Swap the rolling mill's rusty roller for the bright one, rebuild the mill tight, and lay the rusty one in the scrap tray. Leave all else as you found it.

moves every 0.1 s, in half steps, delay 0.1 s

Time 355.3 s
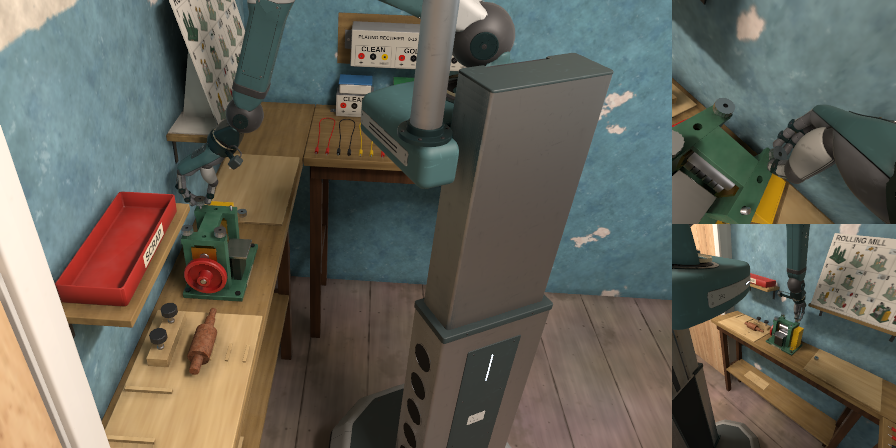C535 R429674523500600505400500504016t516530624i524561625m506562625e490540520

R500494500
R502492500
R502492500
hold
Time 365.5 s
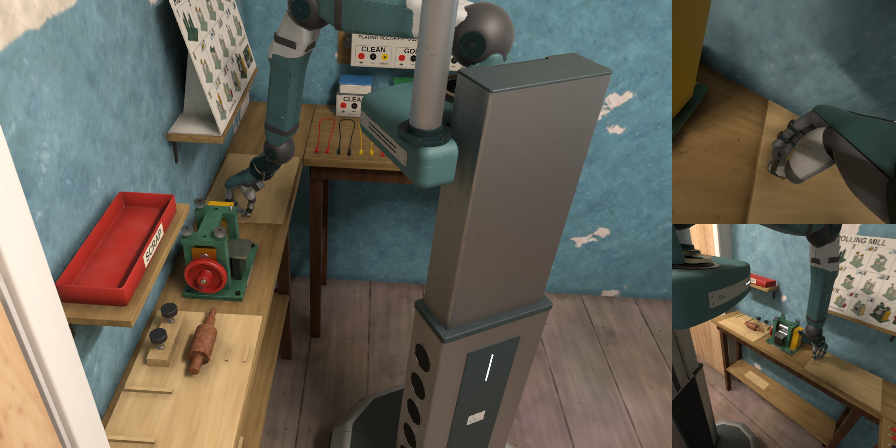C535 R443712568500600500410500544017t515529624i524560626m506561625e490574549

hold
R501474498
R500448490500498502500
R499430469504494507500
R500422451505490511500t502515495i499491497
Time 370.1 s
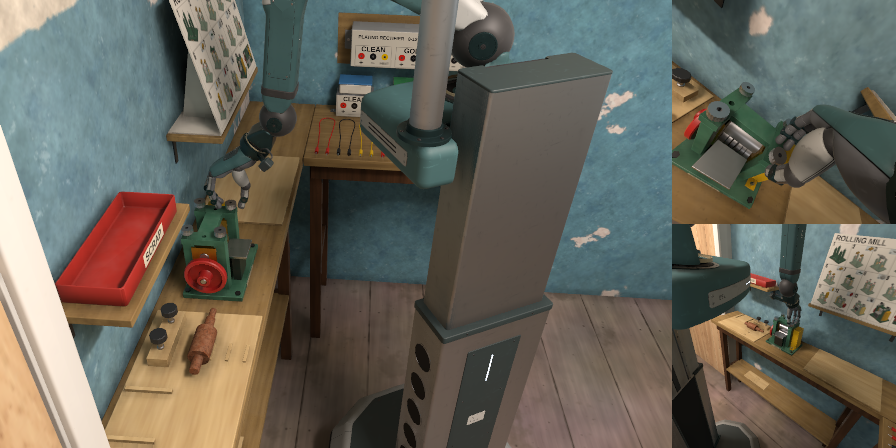C535 R445675522500600500401500512034t515522624i524571626m506572625e492536521

R505470503501500506500
R512476505502502516500
R516488508502502526500
R521498509503502528500
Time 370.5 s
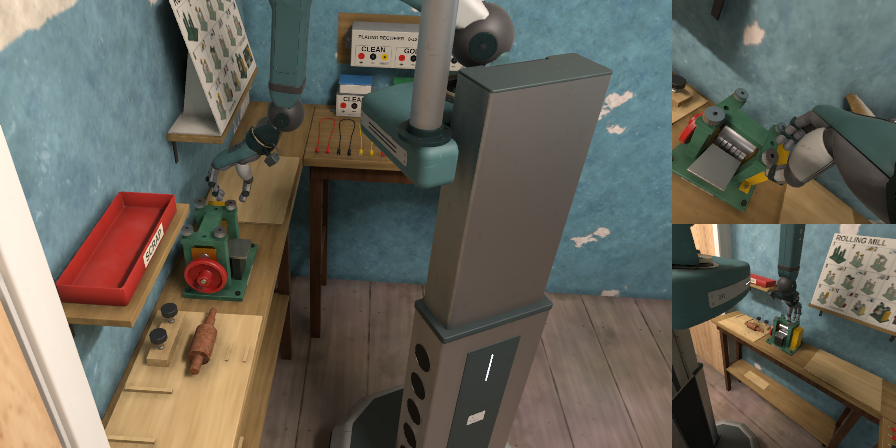C535 R447671523491600501401491512034t515522624i524571626m506572625e494534521

R519502510503502528500
R516504508504502524500
R512502505502502516500
R507502502500502508500
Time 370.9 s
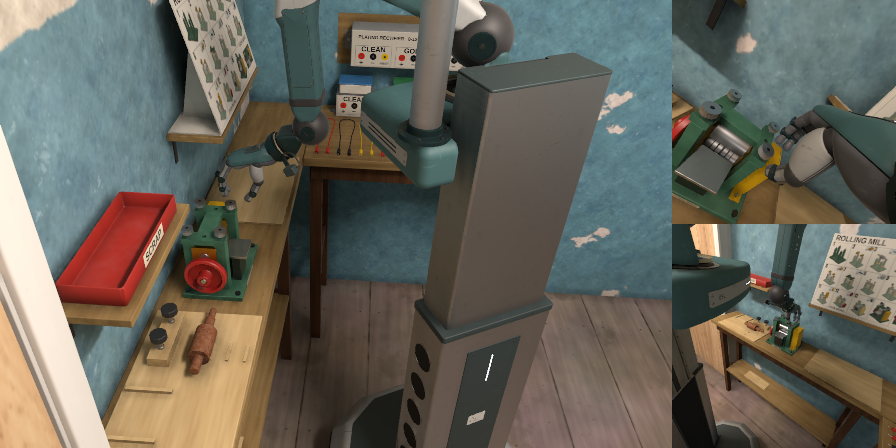C535 R450671525473596504405473513034t515522624i524571626m506572625e491539523

hold
hold
hold
Rt504502500i500504500m500501500
Rt528516498i502523499m500513503
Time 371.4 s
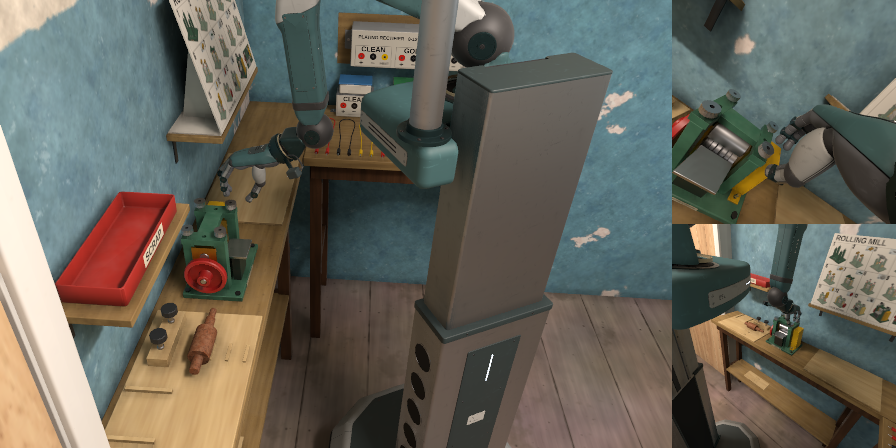C535 R450671525471596504406470514034t515522624i524571626m506572625e490541523

Rt548536485i503545492m500539502
Rt547554469i503562476m499559492
Rt522562456i501548474m498561479
Rt493552461m498539480
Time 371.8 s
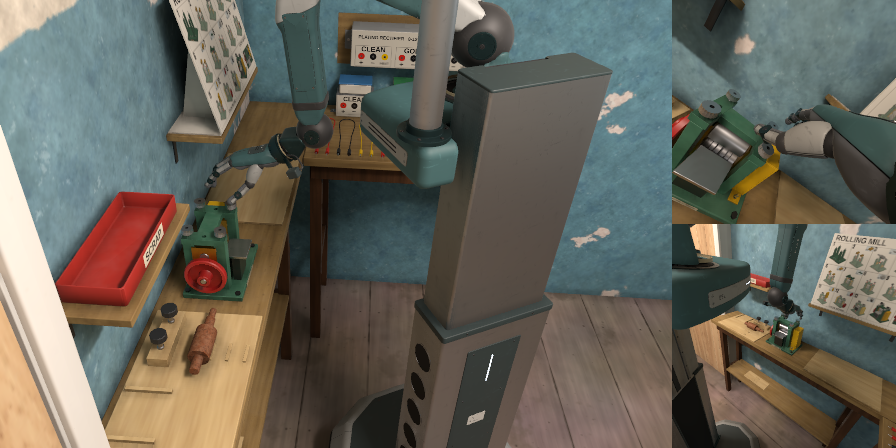C535 R450671525471596504405471514045t568563605i527626613m506619625e490541523

Rt485531476i500509491
Rt493510492i499499501m500503497
Rt497494505i493478518m499479513
Rt494479512i490445529m499432514
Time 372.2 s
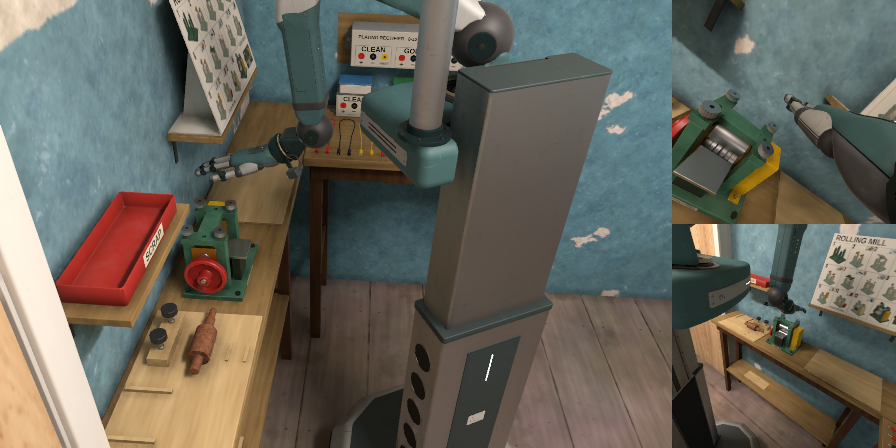C535 R450671525471596504405471514026t559602575i526640601m504646609e490541523

Rt483465512i492420522m501404482
Rt472456503i497428507m503422455
Rt472462495i500456497m503463454
Rt480474495i501482496
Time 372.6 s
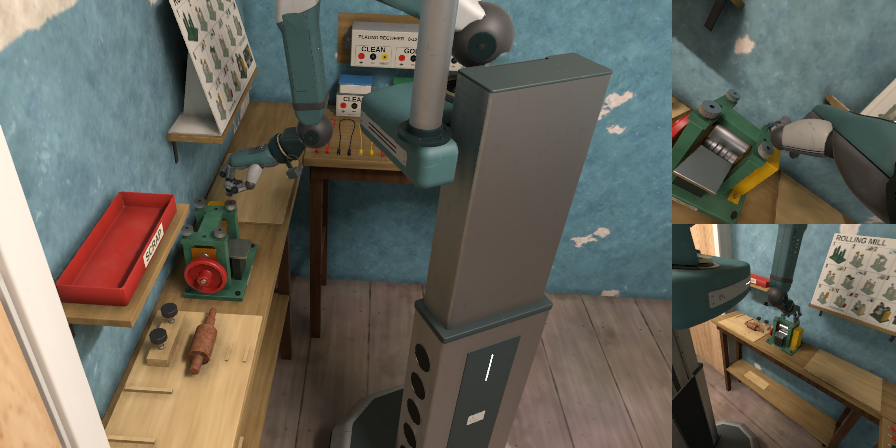C535 R450671525471596504405471514000t538564587i516558627m506546589e490541523

Rt489489496i500496499m500499492
Rt495495498i500498500m500500497
R505504503501500506500t497498498i500499500
R512516505502502518500
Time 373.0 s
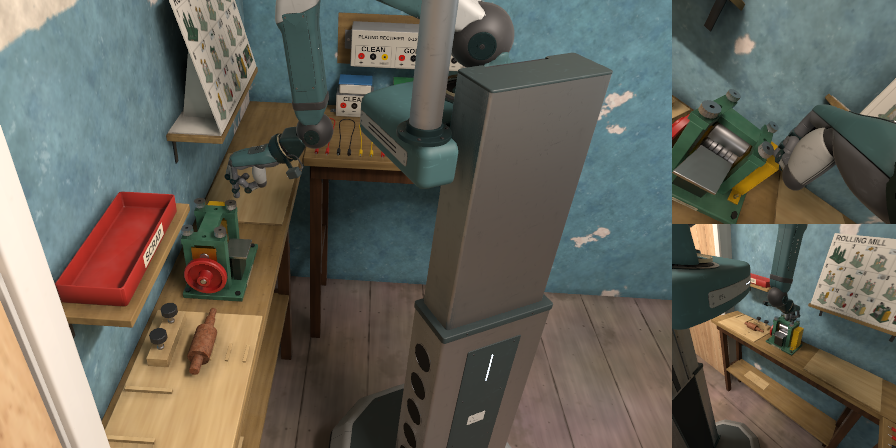C535 R450671525470595504406470514000t522546582i517550625m506543575e490541523

R512522507502502518500t499499499
R507522504
R502516500501500504500
hold
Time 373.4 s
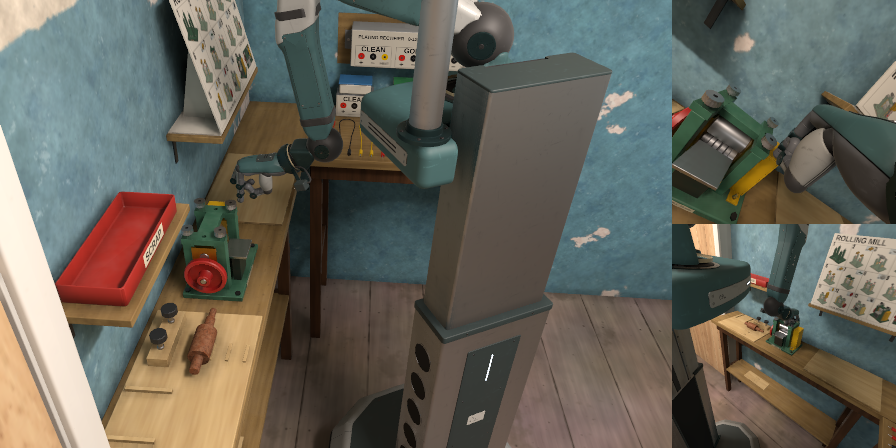C535 R452675526462592506409461515000t521544580i517548625m506543575e487550524

R502502500500500500500
hold
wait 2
R501498471500492500500
R501498446500486500500
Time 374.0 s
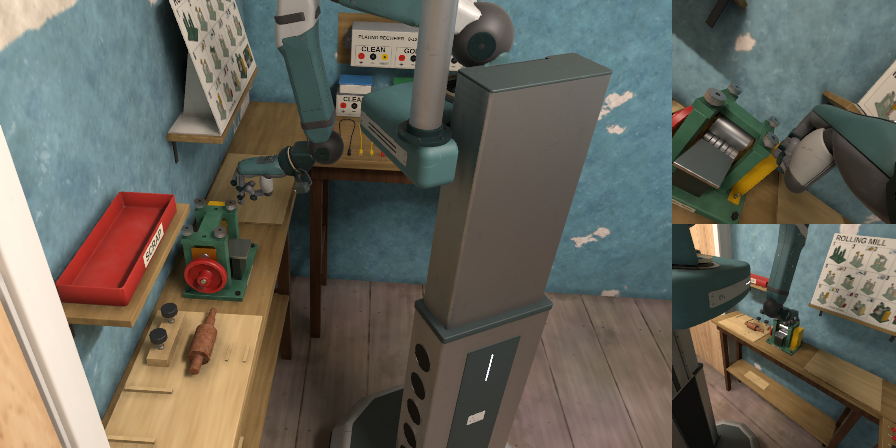C535 R452676526461592506409461514000t521544580i517548625m506543575e487551525

R480500453500488500500
R458500473500492500500
R456500498500498500500
R470500520500504500500
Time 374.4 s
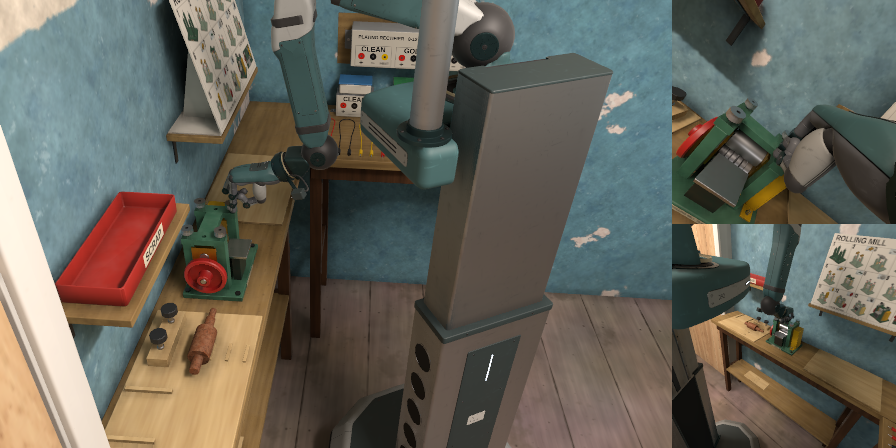C535 R448676517461592503408461507000t521544580i517548625m506543575e486551518

R486500526498506500500
R498500527500506500500
R509500527500506500500i500499500
R514500525500506500500
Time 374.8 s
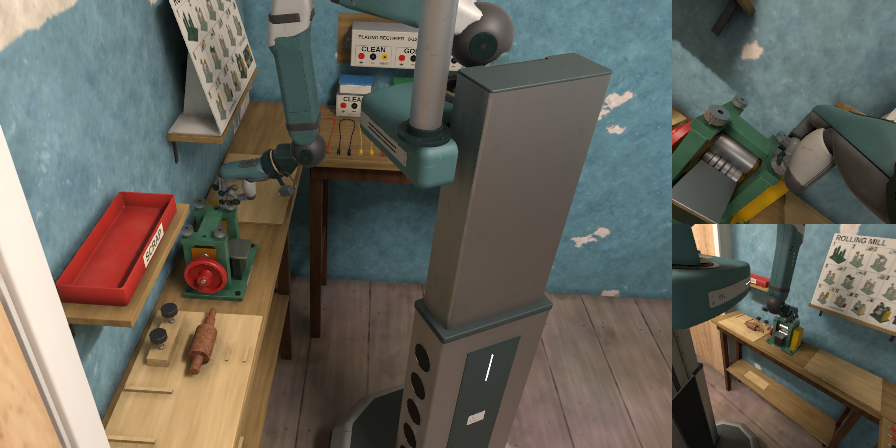C535 R443676522461592505409461510000t521544580i517550625m506543575e486550521

R521500519500504500500
R528500514500504500500
R536500503i501492497
R541502490500498498500i502490497
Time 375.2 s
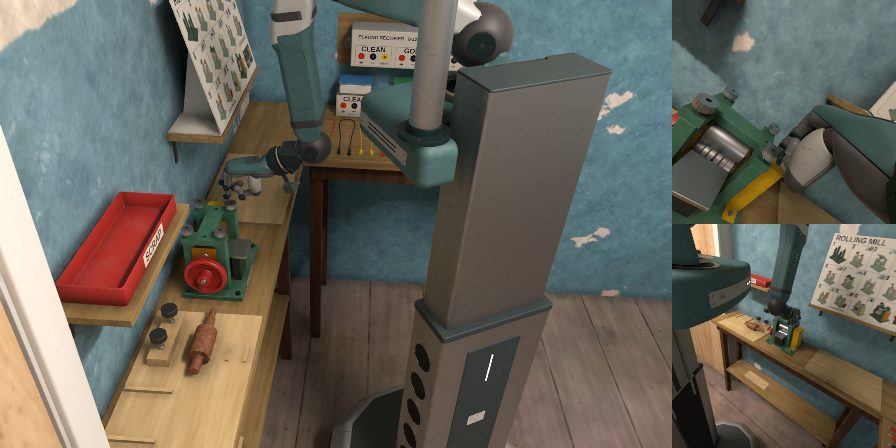C535 R446676526461592506409460514000t521544580i516554626m506543575e487551524

R533502465500492498500i502489497
R514500449500488500500i502490497
R481500457500490500500i500501500
R457500476500494500500i499502501
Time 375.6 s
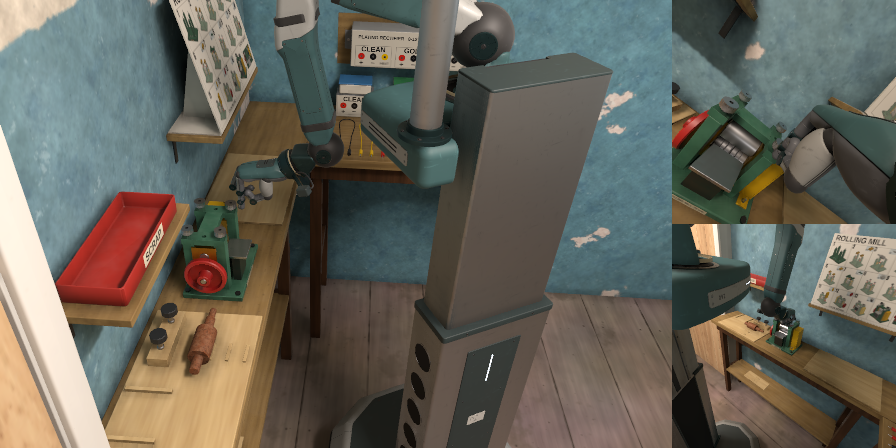C535 R452676520461592504408461510000t521544580i518545623m506543575e486551520

R457498500
R469500518500504500500i499502501
R486500526500506500500
R498500527500506500500
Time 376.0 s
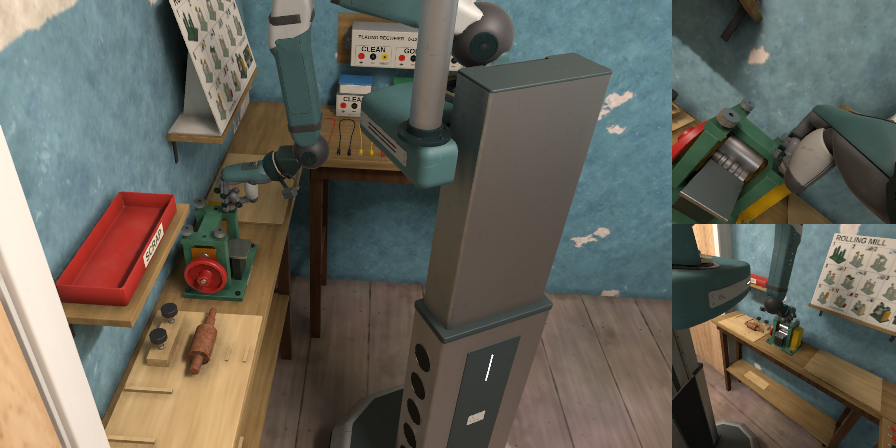C535 R444676519461592503408461508000t521544580i517547624m506543575e486551519

R507500527500506500500
R514500525500506500500
R524500521500504500500
R530500513500504500500
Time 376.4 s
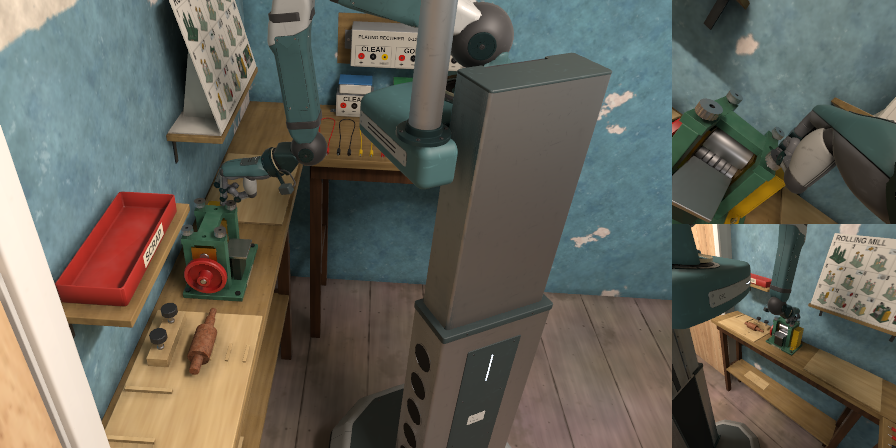C535 R444676524461592505409461512000t521544580i516552626m506543575e486551523

R538500503
R541502490500498500500
R533502465500492500500i501493498
R514500449500488500500i501493498
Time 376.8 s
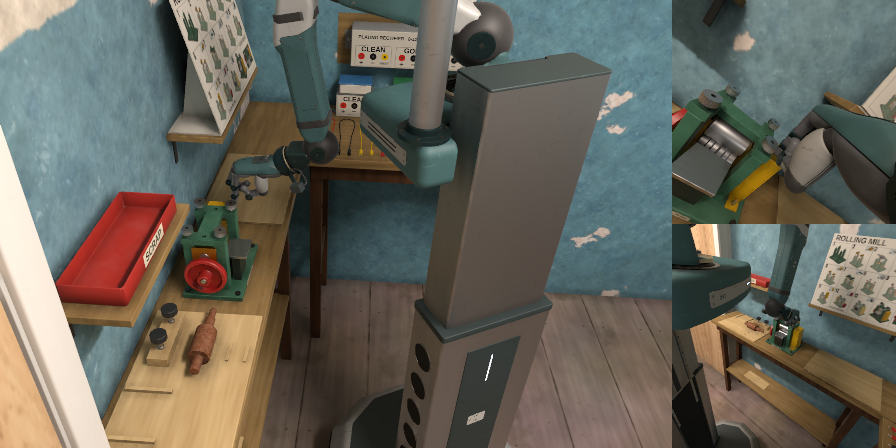C535 R450676526461592506409461514000t521544580i517551625m506543575e486551524

R481500457500490500500i500497499
R457500476500492500500i500501500
R456498498500498498500
R469498518500504498500
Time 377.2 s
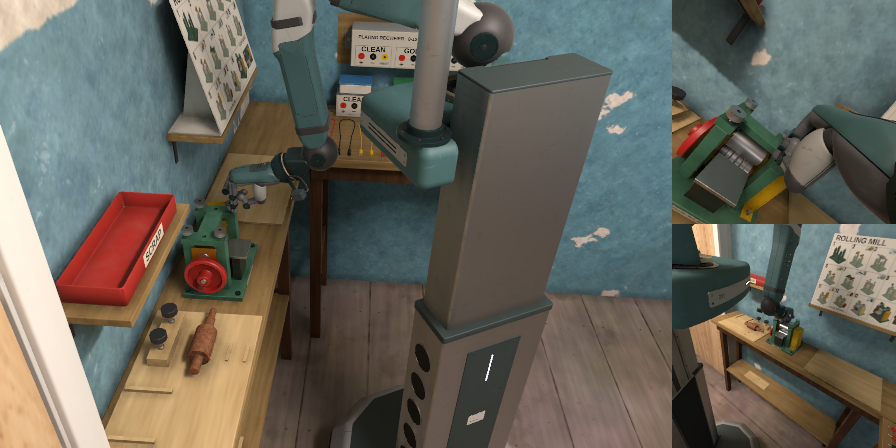C535 R447676517461592503408460507000t521544580i518546624m506543575e486551518

R488500526500506500500
R500500527500506500500i500502501
R509500529500506500500
R515500527500506500500i499501500
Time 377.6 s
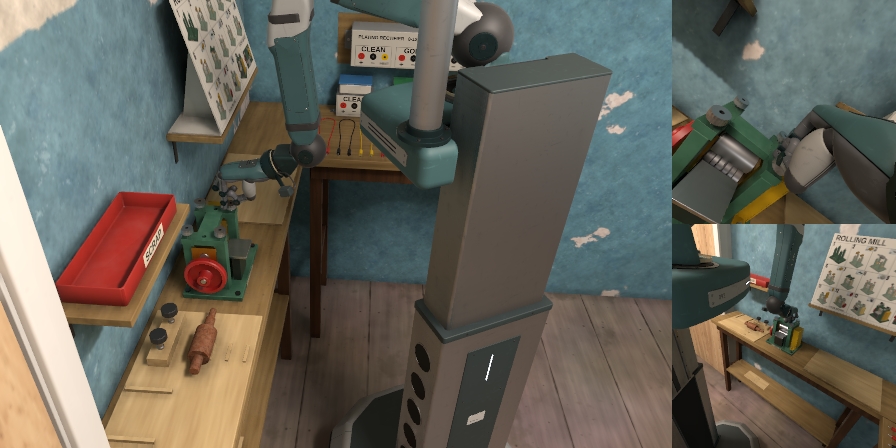C535 R443676521461592504408461510000t521544580i517548625m506543575e486550521

R524500521500506500500i500497499
R530502513
R537502501
R542502487500498500500i501494498
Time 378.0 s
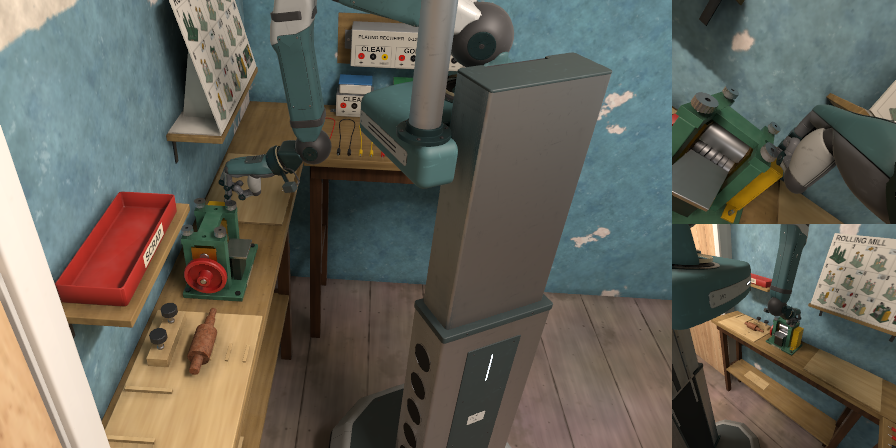C535 R446676526461592506409461514000t521544580i516553626m506543575e487551524

R533502465500492500500i501493498
R512500450500488500500i501496499
R481500457500490500500i500501500
R459500477500494500500i500502501
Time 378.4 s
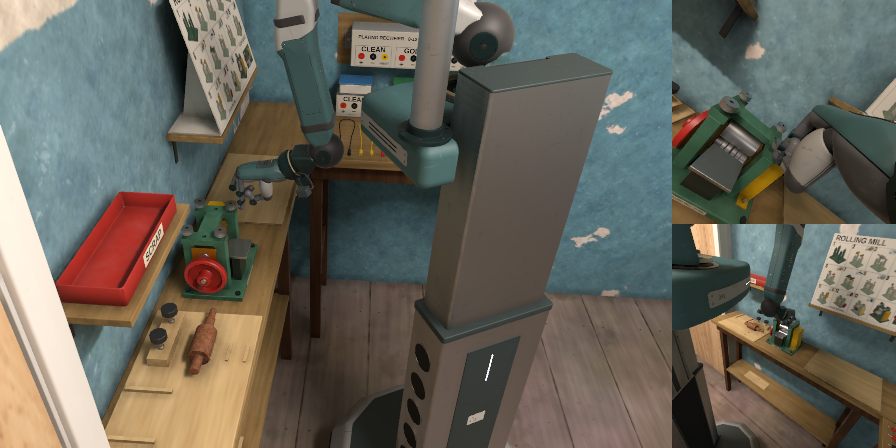C535 R452676520461592504409461509000t521544580i518546624m506543575e486552520

R459500500
R469498518500504500500
R486498526500506500500
R498500527500506500500
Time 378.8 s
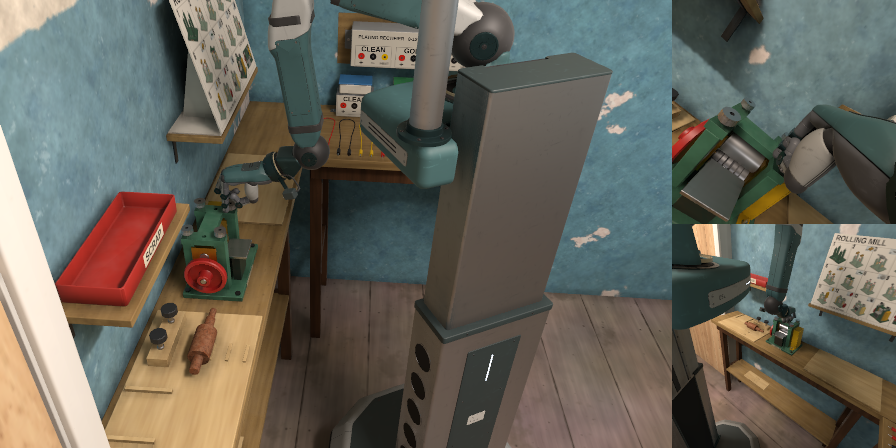C535 R444676519461592504408461508000t521544580i518548625m506543575e486551519

R507502527500506500500
R514500525500506500500
R521500519500506498500i500496499
R528500514i500496499
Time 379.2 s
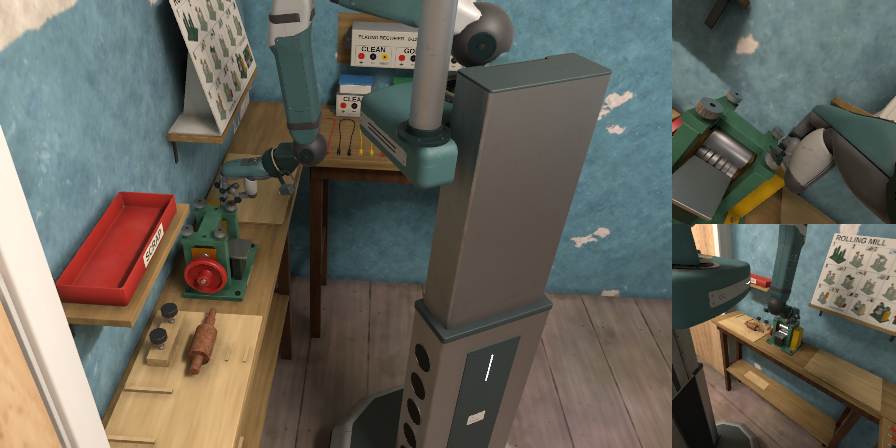C535 R444676524461592505409460512000t521544580i517553626m506543575e486551523

R539500507500502500500i500494498
R544502502500502500500
R530502497i501493498
hold
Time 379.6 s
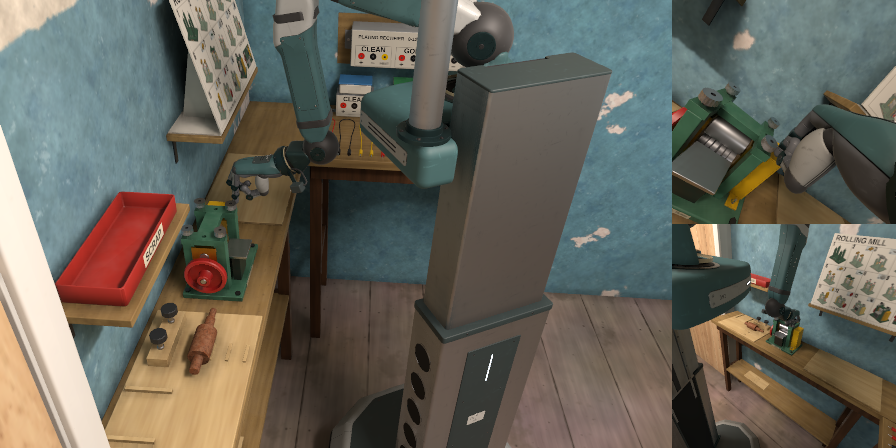C535 R451676527461592506409461515000t521544580i517549625m506543575e487551525

Ri500499500
R500500502
Ri500501500
hold
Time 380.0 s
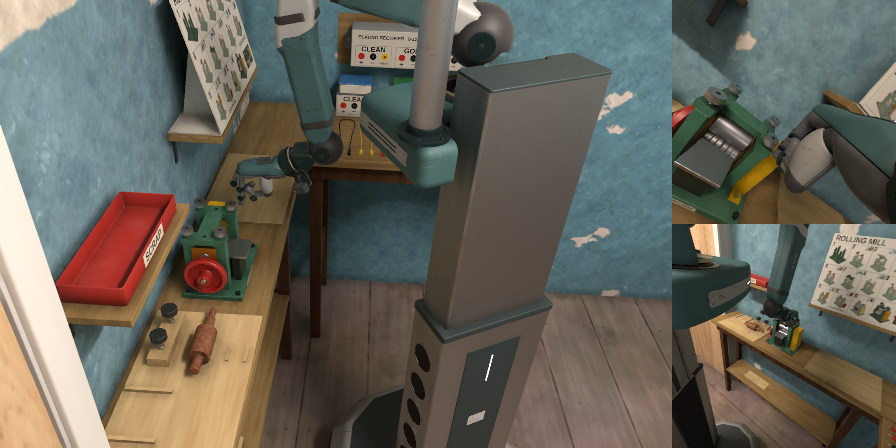C535 R452676526462592506409461514000t521544580i517547624m506543575e486552525

R502500483500496500500
R503500456500488500500i500502501
R489500449500486500500i500502501
R466500461500490500500
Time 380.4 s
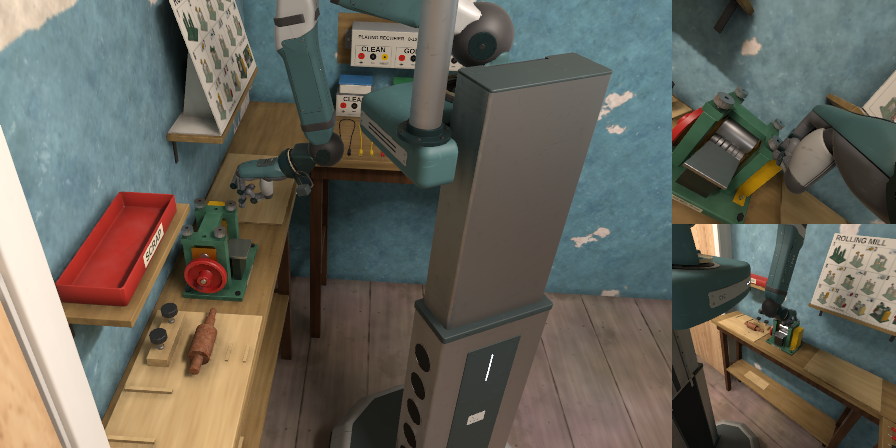C535 R452676522461592505409461511000t521544580i518546624m506543575e486552522

R455500486
R464500511500502500500
R479498524500506500500
R492498527500506500500
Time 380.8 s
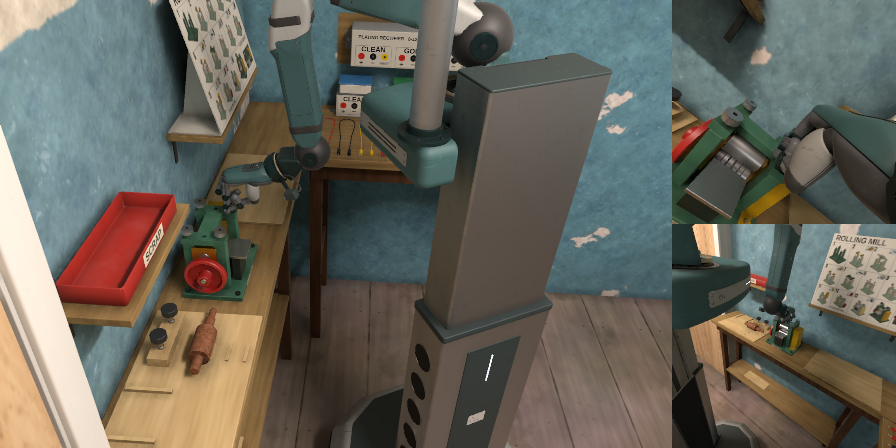C535 R444677518461592503408461507000t521544580i518548624m506543575e486551519

R502500526500506500500i499500500
R511500526500506500500
R518500524500506500500
R525500518500504500500
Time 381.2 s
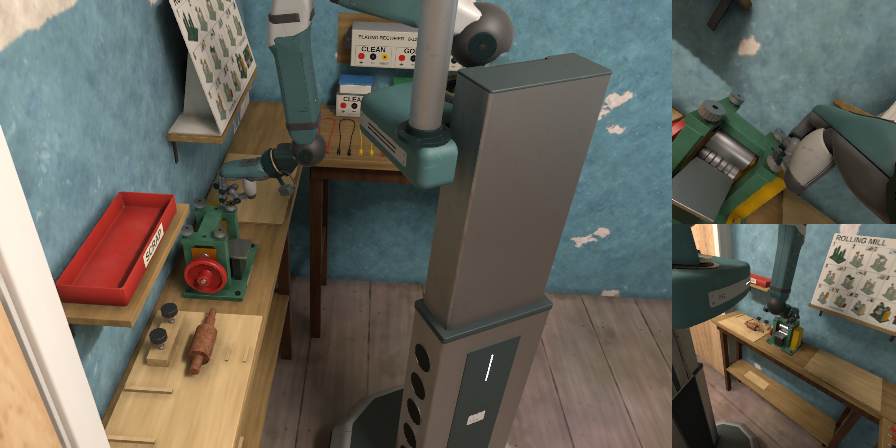C535 R443676524461592505409461512000t521544580i516552626m506543575e486551522

R533502508i501495498
R540502496i501494498
R538502478500496500500i501494498
R526500454500490500500i501492498
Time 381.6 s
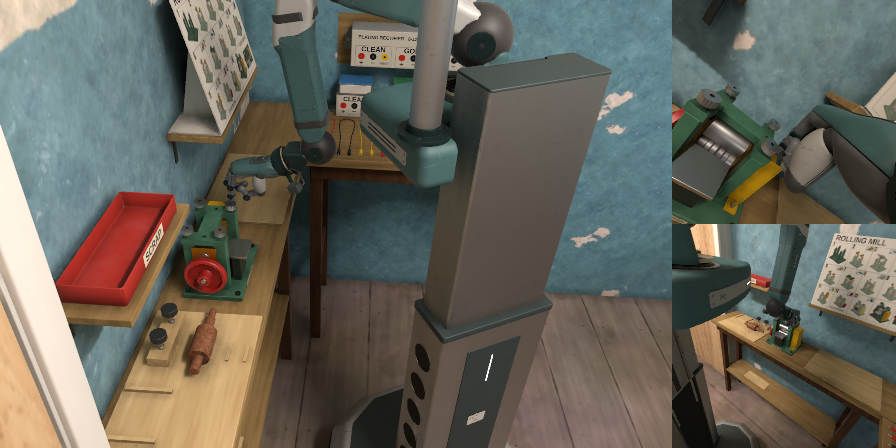C535 R449676526461592506409461514000t521544580i516554626m506543575e486551524

R497500447500488500500i501493498
R466502463500490500500i500497499
R456500488i500501500
R464498511500502500500
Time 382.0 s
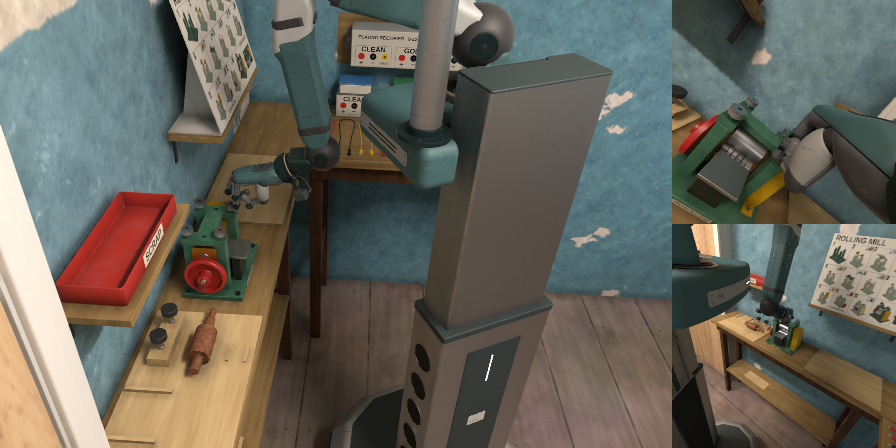C535 R449677517461592504408461507000t521544580i518545624m506543575e486552518

R479498524500506500500i500502501
R492500527500506500500
R503500528500506500500
R511500528500506500500i499501500
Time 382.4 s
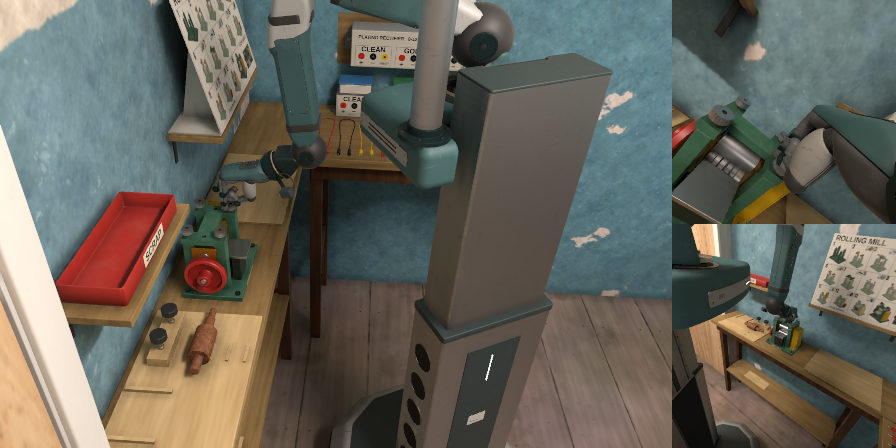C535 R443676521461592504409461509000t521544580i518548625m506543575e486551520

R518500524500506498500i500498499
R527500516500504498500i500496499
R534502506
R542502496
